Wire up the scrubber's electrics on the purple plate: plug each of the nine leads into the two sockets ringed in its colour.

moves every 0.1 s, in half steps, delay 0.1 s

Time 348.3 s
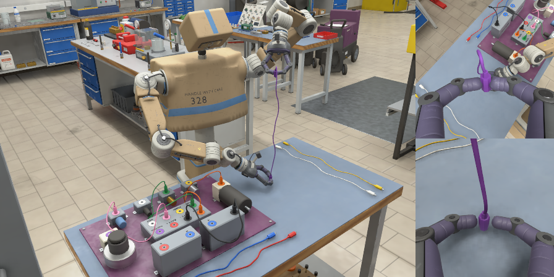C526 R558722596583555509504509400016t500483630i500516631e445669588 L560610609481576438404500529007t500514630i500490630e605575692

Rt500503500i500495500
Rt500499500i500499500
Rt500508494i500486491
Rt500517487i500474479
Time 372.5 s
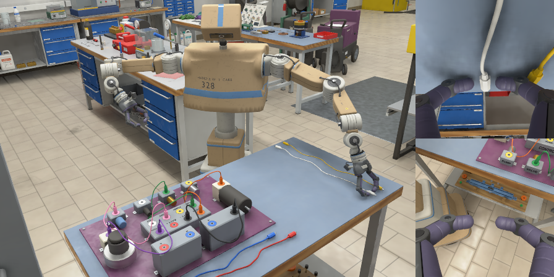C526 R417675649559572464445504417027t500478630i500521630e373626730 L655727567529587459582500557026t500521630i500479630e631639645

hold
Lt500496500i500505500
hold
hold
Lt500497500i500505500
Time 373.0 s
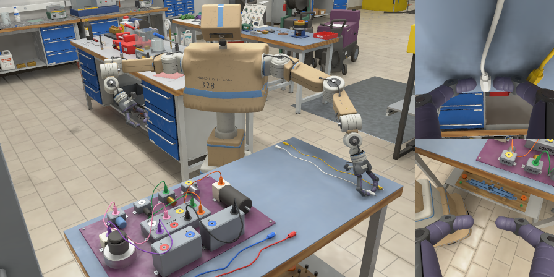C526 R417675649559572464445504417027t500478630i500521630e373626730 L655727567529587459582500557019t500518630i500483630e631640645

hold
Lt500497500i500504500
Lt500497501i500504501
Li500504501
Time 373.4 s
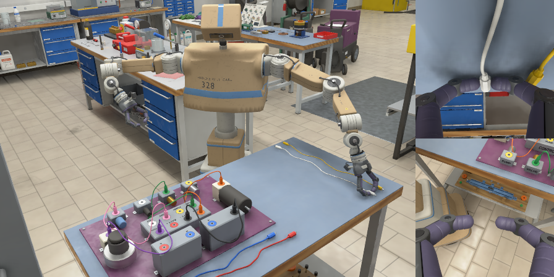C526 R417675649559572464445504417027t500478630i500521630e373626730 L655728567529587459582500557012t500515630i500487630e631640645

Lt500498498i500506497
Lt500489492i500520486
Lt500480484i500530473
Lt500483488i500526479
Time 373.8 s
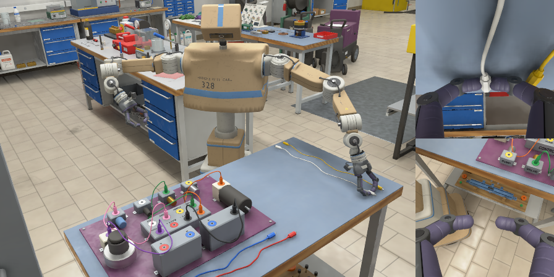C526 R417675649559572464445504417027t500478630i500521630e373626730 L655728567529587459582500557008t500514629i500489629e631640645

L499494504t500484490i500524483
R506500500 L493482504499500502500t500488493i500519488
R516506496500498500500 L482466503500498506500t500489494i500518489
R529512492498494499500 L460446503499496516500
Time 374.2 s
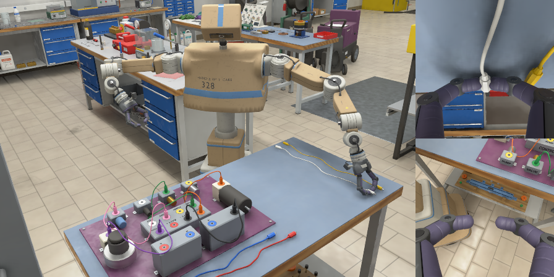C526 R417675649559572464445504417027t500478630i500521630e373626730 L654726568528587459582501557007t500513629i500489630e632639645

R541518487499492498500 L437428500500492527500
R551520484497492497500 L418420497500490535500t500488493i500519487
R553522482496492499500 L406418495498490541500t500486491i500523484
R555522485494492498500 L401418496500490544500t500483489i500526481
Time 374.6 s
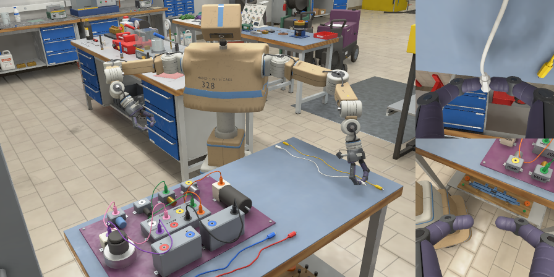C526 R426679646562571467450503414027t500478630i500521630e374628725 L640712567513590459577516561007t500513629i500489630e635633647

R555522485495492496500 L402418499499492546500t500481487i500529477
R554522487495494496500 L401420498500492544500t500479485i500531473
R555520485495496496500 L399420502502494542500t500478482i500533469e495474496
R554520487493496496500e508516467 L396418505505494541500
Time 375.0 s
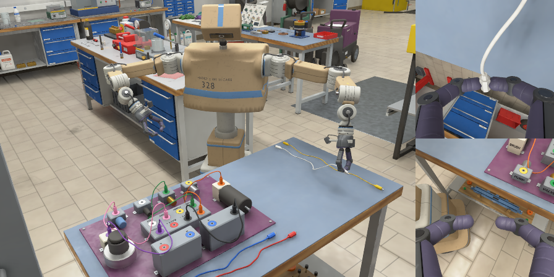C526 R438684642565569468454501411027t500478630i500521630e375632719 L620697566488590458565539566007t500513629i500489630e636628648

R554520487493496496500 L402418509505496539500
R556518487493496496500 L399416512504498537500
R555520489495498496500 L399418516504500535500
R553518489495500496500 L401416519506500531500
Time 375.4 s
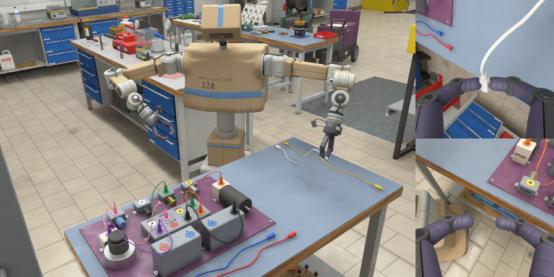C526 R449688639568566467457499410027t500478630i500521630e377636713 L599680567467585460551552568007t500513629i500489630e636624647

R553518490493500494500 L404418522507502527500
R555518491493500494500 L403416526507504525500e484474485
R557518490493502494500 L402416530507504525500e483470487
R557518492495502494500 L404416535508504523500e479468486
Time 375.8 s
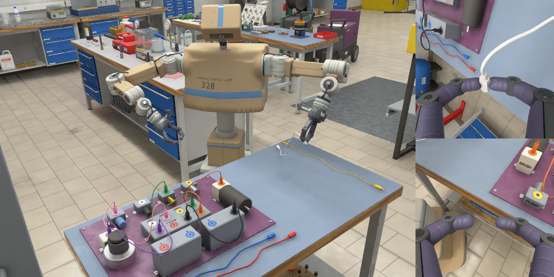C526 R460693636570562465457497410027t500478630i500521630e380642708 L579664571451579464542558570007t500513629i500489630e633620645

R557516492495504494500 L404416536508506521500e479466486
R557516492495504494500 L407414539508506521500e477462487
R558516494496504493500 L409414542509506519500t500479484i500532471e473466484
R557516496496506493500 L412414545509506517500e470474481
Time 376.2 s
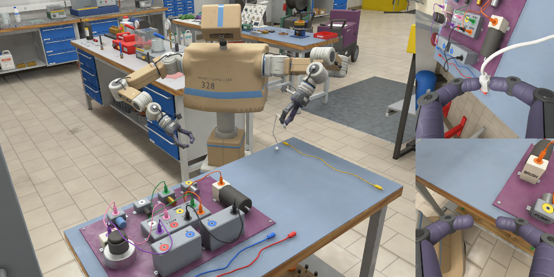C526 R473696634572558462455497411027t500478630i500521630e384648702 L560647578439573470535559573007t500513629i500489630e630613643

R556514495498508493500 L412416545508506517500e471468485
R557514496498508493500 L411416547508506517500t500481486i500530474e470462489
R557512496498508493500 L413414547508504517500t500484489i500526479e466462488
R557512498497508495500 L414414550508504517500t500488492i500522484
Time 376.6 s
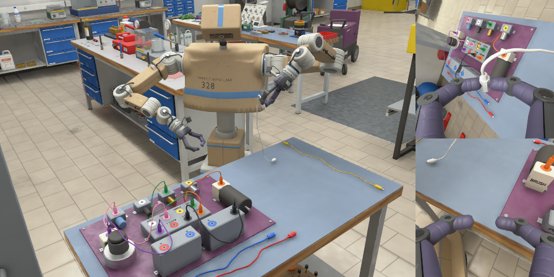C526 R484700633573554457451498413027t500478630i500521630e389655698 L541630587430567476531559575007t500513629i500489630e625606641

R557512498499510496500 L415414548508502517500t500490494i500518488
R552510499500510494500 L422420546506500514500
R548508500500510494500 L429428542504500514500
R535506502 L447446532503500511500
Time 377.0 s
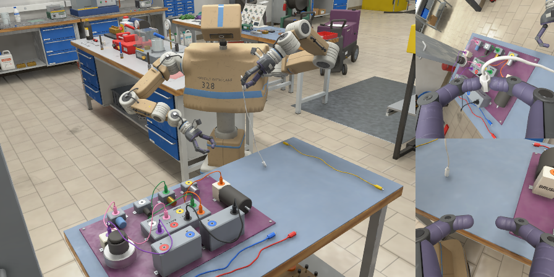C526 R496703631572551453445500416027t500478630i500521630e397662694 L524613596423561480525558577007t500513629i500489630e617600638

R522504502499504498500 L465462521
R510500501 L485482510
R502498501500502500500e502496494 L494492505499500502500
hold
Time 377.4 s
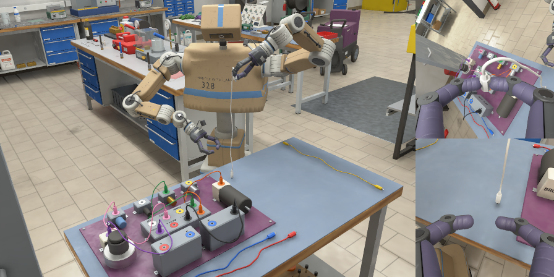C526 R500704631571550451443500418027t500478630i500521630e400666693 L518607600421558480523558578007t500513629i500489630e612596637

hold
hold
hold
L499498504
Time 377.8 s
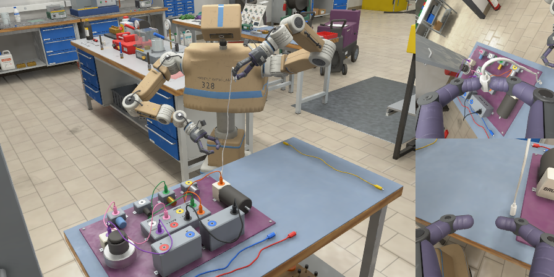C526 R500704631571550450442500418027t500478630i500521630e400665693 L518607599420557480523558578007t500513629i500489630e612597637

L498500506
hold
L499498504
hold
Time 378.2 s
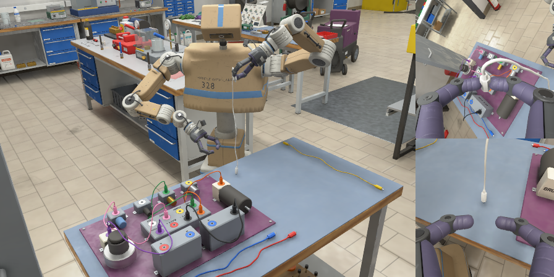C526 R500704631571550450443500418027t500478630i500521630e400665693 L518607600420557480523558578007t500513629i500489630e613597637

hold
hold
hold
hold
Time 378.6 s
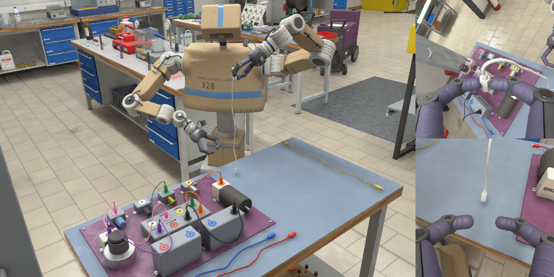C526 R500704631571550450443500418027t500478630i500521630e400665693 L518607600420557480523558578007t500513629i500489630e612597637

hold
hold
hold
hold
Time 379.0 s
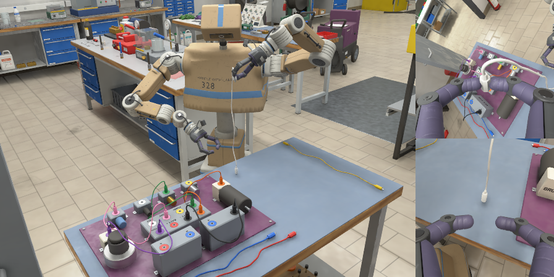C526 R500704631571550450443500418027t500478630i500521630e400665693 L518607600420557480523558578007t500513629i500489630e612597637

hold
hold
hold
R502500501
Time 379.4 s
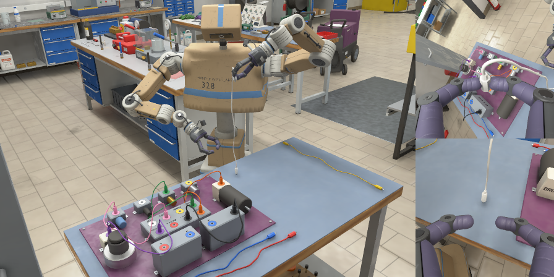C526 R500704631571550450443500418027t500478630i500521630e400665693 L518607600420557480523558578007t500513629i500489630e612597637

R512508493
R526520483502500499500
R544534471504500499500
R557546461506500500500
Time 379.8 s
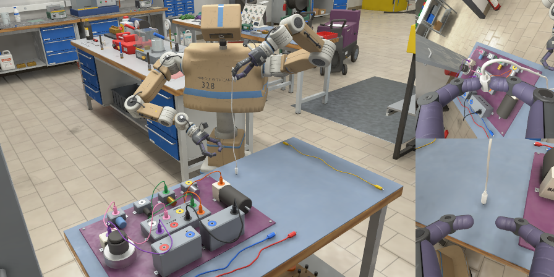C526 R503707628571550451443502418027t500478630i500521630e403667691 L518607600420557480523558578007t500513629i500489630e612597637

R562550458506500500500
R562548458507500498500e576512460
R554540464504500499500
R544532469
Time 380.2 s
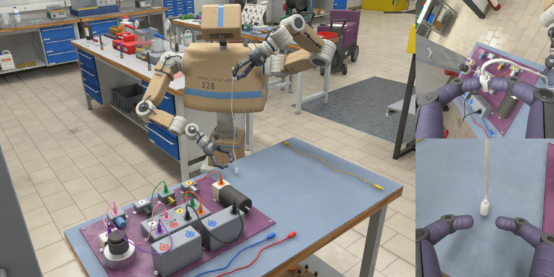C526 R516717620572552454443506418027t500478630i500521630e418671684 L518607600420557480523558578007t500513629i500489630e612597637

R530522482
R519512491
R509504496
hold
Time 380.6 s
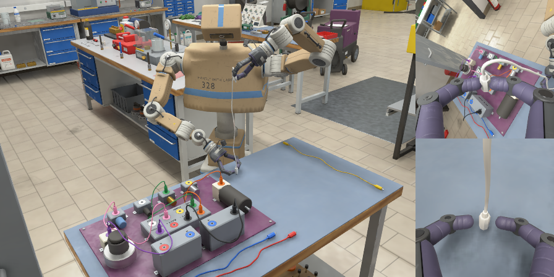C526 R522722616572553454443506418027t500478630i500521630e427672681 L518607600420557480523558578007t500513629i500489630e612597637

hold
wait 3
R497496503
hold
hold
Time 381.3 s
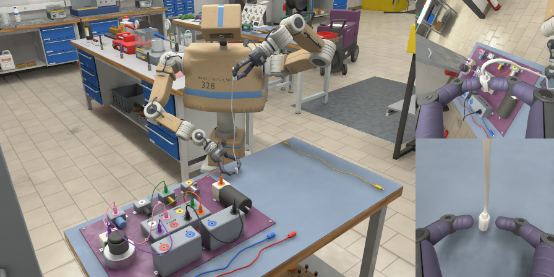C526 R522722615571553454443506418027t500478630i500521630e428673680 L518607600420557480523558578007t500513629i500489630e612597637

hold
Rt500505501i500496501
hold
Rt500505500i500495500
Rt500503500i500495500
Rt500503500i500495500
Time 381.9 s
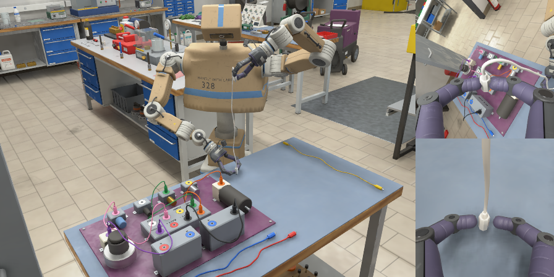C526 R522722615571553454443506418018t500483630i500518631e427673680 L518607600420557480523558578007t500513629i500489630e612597637

Ri500495500
Rt500503500i500495500
Rt500504500i500495500
Rt500507495i500487492
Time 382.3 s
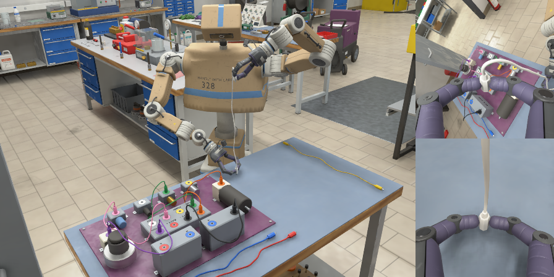C526 R522722615572553454443506418011t500485631i500513631e427673680 L518607600420557480523558578007t500513629i500489630e612597637

Rt500515488i500476481
Rt500520483i500470472
Ri500470473
R498488501t500520485i500470475 L506496500502498501500
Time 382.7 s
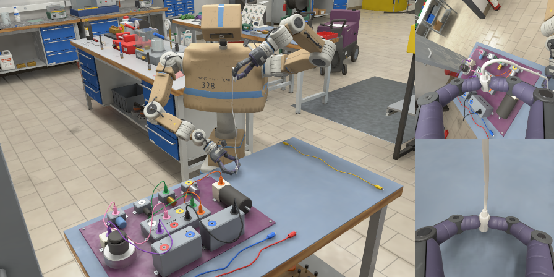C526 R522722615571553454443506418007t500487629i500511630e427673680 L518607600420557480523558578007t500513629i500489630e612597637

R498474499t500517489i500473481 L520494495503496505500
R496450493499498498500t500513491i500478485 L546490484505490510500
R491424483494496498500t500511493i500481488 L575490470508484515500
R480404469489494501500e475450472 L597498460511478518500e568536530
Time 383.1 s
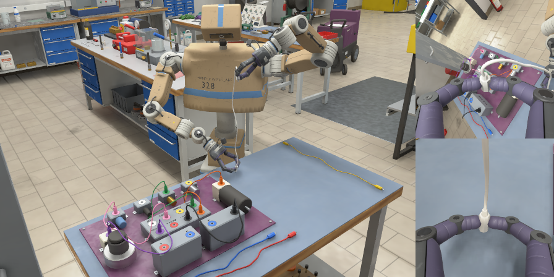C526 R522717615572552454443506418006t500488629i500511630e426671679 L522607598419555479518557580007t500513629i500489630e616599638

R470398460485494502500e472440469 L603512453513474518500i500519487
R463396456482494503500 L589532451516472515500
R456392452482496505500 L568554447518472511500
R455390454484498506500 L539574445519474506500
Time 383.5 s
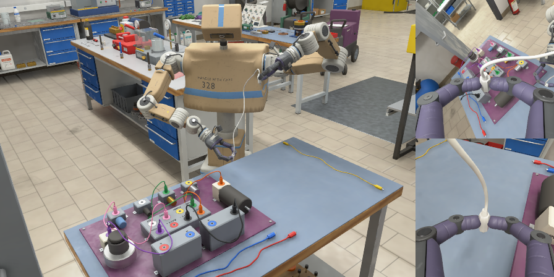C526 R517698607573549452446497416007t500487630i500511630e420660674 L542609588417547470497550586007t500513629i500489630e629607644

R456390458484502506500 L509592446520478502500
R460398467484504504500e479442486 L481596451520482502500
R462410472487504502500 L463592456516486501500t500489493i500520485
R471426479489504501500 L460574465512488501500t500486492i500523482
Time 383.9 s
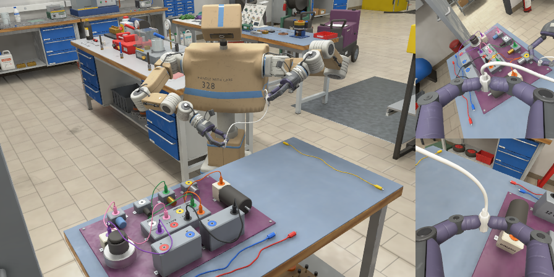C526 R508676598571545446446486417007t500487630i500511630e415649671 L546627576421549464482537591007t500513629i500489630e630615643

R479450486492502500500 L469548478508492500500t500484489i500526478
R487470494 L480524490504494501500t500482488i500529475
L490506499t500480486i500529476
R498494501 Lt500483489i500525482
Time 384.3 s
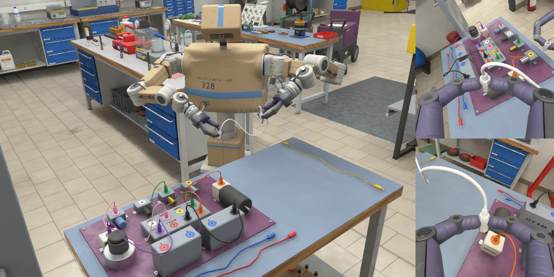C526 R504665594570542443445481419007t500487630i500511630e413643670 L540639570423552463476530592007t500513629i500489630e626619639

Lt500487492i500521486
Lt500488493i500519488
hold
hold
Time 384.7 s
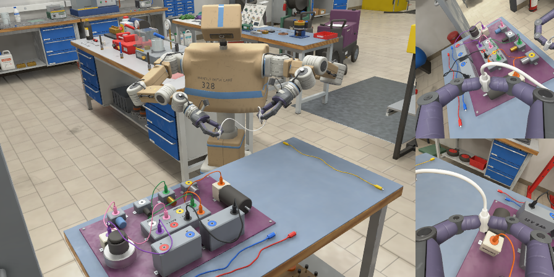C526 R504665593570542443445481419007t500487630i500511630e413643670 L540639570423551462475531592007t500513630i500489631e626619639

L497496503
hold
hold
hold
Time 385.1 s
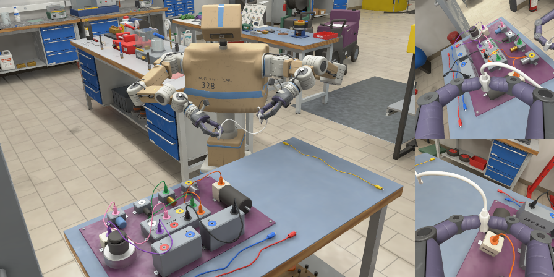C526 R504665593570542443445481419007t500487630i500511630e413643670 L540639570423551462475531592007t500513630i500489631e626619638

hold
hold
hold
B503495501
B508487503
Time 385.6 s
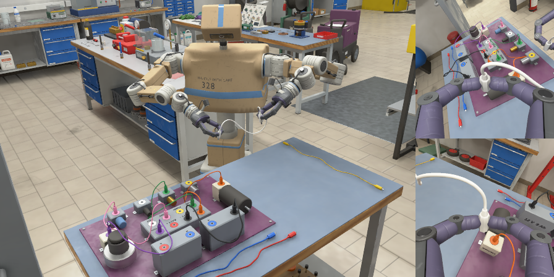C526 R504665593570542443445481419007t500487630i500511630e413643670 L540639570423551462475531592007t500513630i500489631e626619638

B514478506
B519470509
B524462511
B529455512
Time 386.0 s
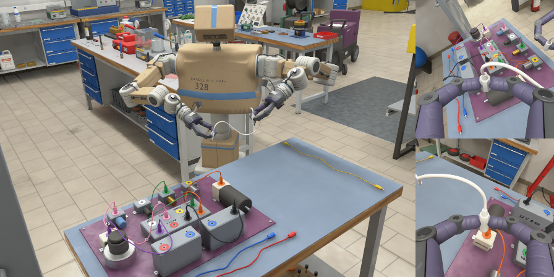C526 R495665590571542444446481418007t500487630i500511630e404643666 L531639567424551461474531591007t500513630i500489631e617619637

B532449513
B535445515
B537442516
B540438517
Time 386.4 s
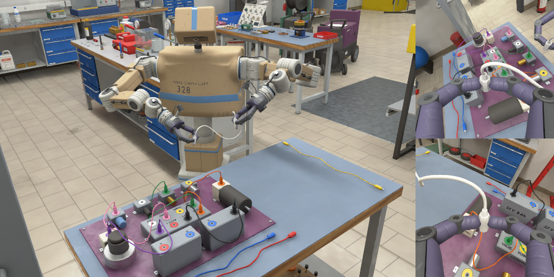C526 R476665582573542447450481416007t500487630i500511630e384643655 L514639560425551458470531590007t500513630i500489631e598619634

B539439516
B539440516
B537442516
B535446515
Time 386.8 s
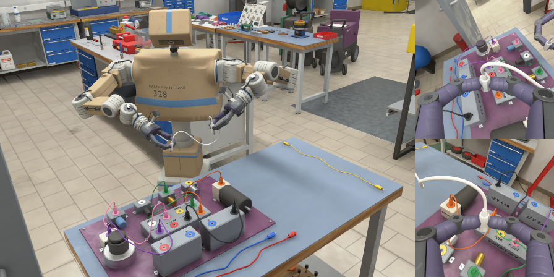C526 R454665570576542450454481413007t500487630i500511630e359643639 L493639551427551454466531589007t500513630i500489631e574619629

B533449514
B528456512
B523463510
B519470508
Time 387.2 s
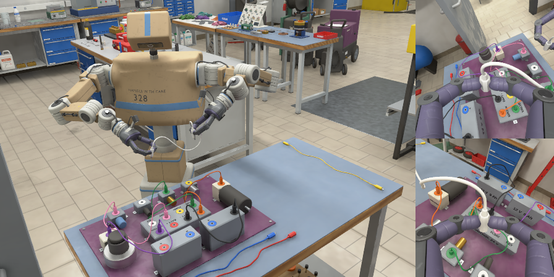C526 R438665561578542453457481412007t500487630i500511630e339643625 L477639543429551452462531587007t500513630i500489631e555619624

B513479506
B508488503
hold
hold
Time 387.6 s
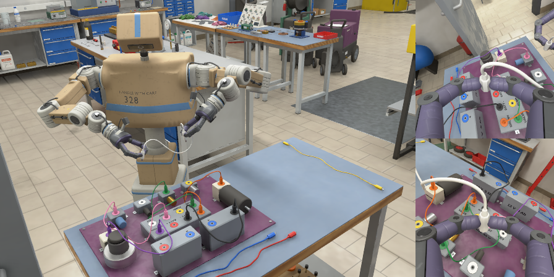C526 R431665557578542454458481411007t500487630i500511630e330643619 L470639540430551451461531587007t500513630i500489631e546619621

hold
hold
hold
hold
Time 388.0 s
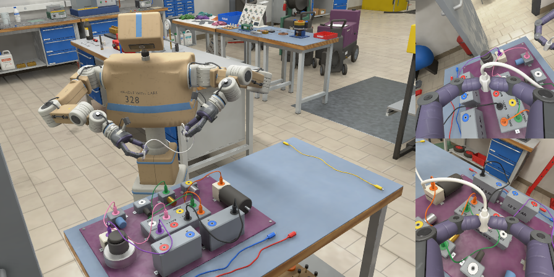C526 R432665557578542454458481411007t500487630i500511630e330643619 L471639540430551451461531587007t500513630i500489631e546619621

hold
hold
hold
hold
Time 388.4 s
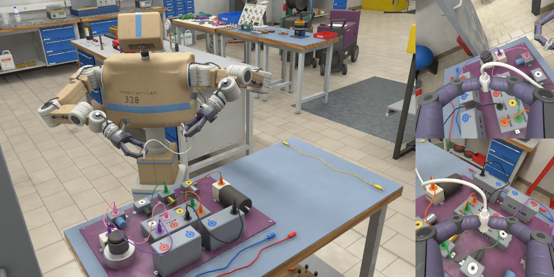C526 R432665557578542454458481411007t500487630i500511630e330643619 L471639540430551451461531587007t500513630i500489631e545619621

R496504501499500502500 L487508496
R492514500501500504500 L474522488502498501500
R488530499502502507500 L455546474503494503500
R486540498503504505500t500511494i500481487 L440564464504492507500
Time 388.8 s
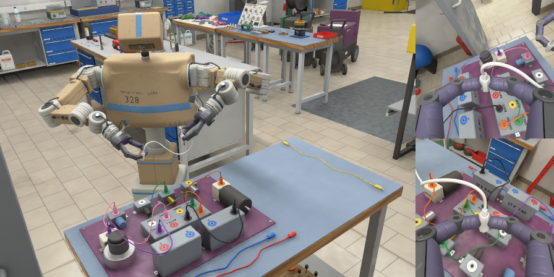C526 R431667557577544454459480411007t500487630i500511630e330643619 L468642538430551451460530587007t500513630i500489631e544620619

R483546495506506502500 L427578458504488509500t500487492i500521486
R481546494509508498500 L423580459504486509500t500484490i500524483
R481544494509510496500 L421584462505482510500t500482488i500527479
R482546497510512495500 L425590465507478510500t500480485i500530475
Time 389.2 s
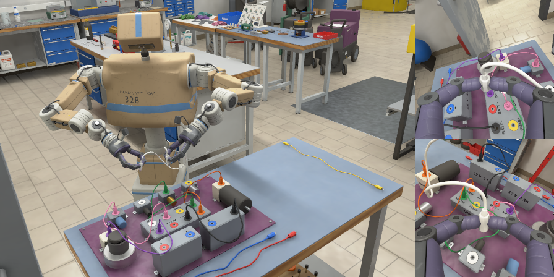C526 R428677555575547453455484412007t500487630i500510630e330647620 L454659528431549447452524584007t500513630i500489631e536629612

R484548497508512494500 L432594470509476513500t500478483i500533471e440560476
R486552498508510494500 L435600473508472515500t500476481i500535468e435570481
R485552500510510495500 L438600478510466515500e428584489
R487550502512512495500 L441600481513462514500i500535467e419594499
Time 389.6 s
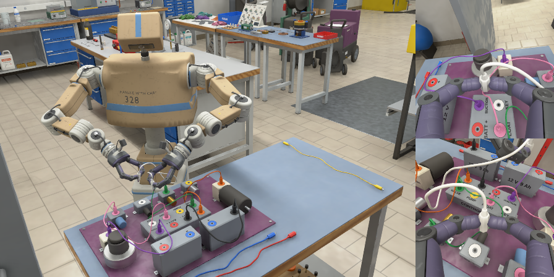C526 R425688554573547451448491415007t500487630i500510630e329654623 L440679521436547439437514576007t500512630i500489631e524641607

R494554507511512497500 L455598489515464513500t500476480i500536466e421596512
R503556511509508498500 L475588499514470510500e435586523
R511548514507506498500 L494570507509478505500
R513532512 L507540510504488501500
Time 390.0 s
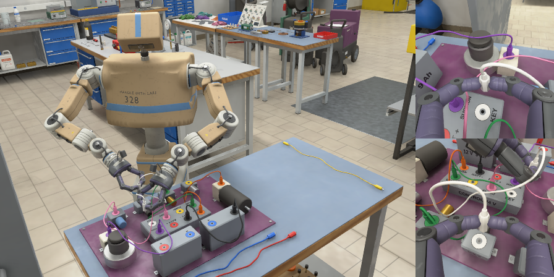C526 R424700555570550449442499418007t500487630i500510630e331660626 L433698519447549431421501561007t500512630i500489631e510659609

R508516509 L508518507t500478483i500533471
Lt500481486i500530477
Lt500484489i500526482
Lt500487492i500521487
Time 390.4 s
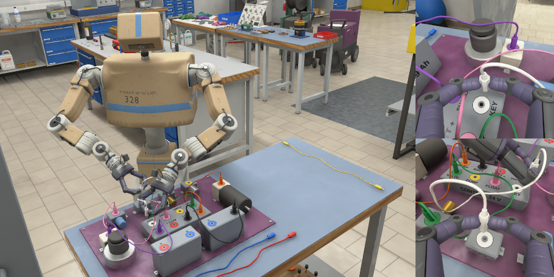C526 R426703556570550449441500419007t500487630i500510630e332663627 L434702520449550429419500558007t500512630i500489631e508663611

hold
hold
L501494502
hold
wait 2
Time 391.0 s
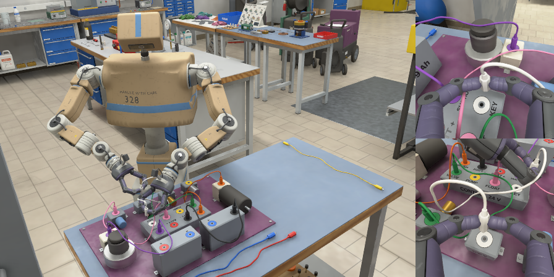C526 R425703556570550449441500419007t500487630i500510630e332663627 L434702520449550429419500558007t500512630i500489631e508663611

R498506501495498494500 L507504504
R495514503491498487500e495520515 L513512506501500498500
R494524505483500478500t500512492i500480485e494536527 L517524507
R493526502480502475500e501546534 L516530509499500496500
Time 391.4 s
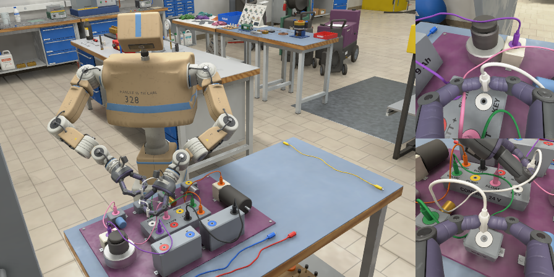C526 R425705556573544448442500419007t500487630i500510630e332665628 L436704520450550430419501558007t500512630i500489631e509664611

R494528505484502483500t500513492i500478484 L512532508
R497524503t500514491i500476482 L505520504
R499518502i500477482 L499514502
R499514502t500511494i500481487 L499512504
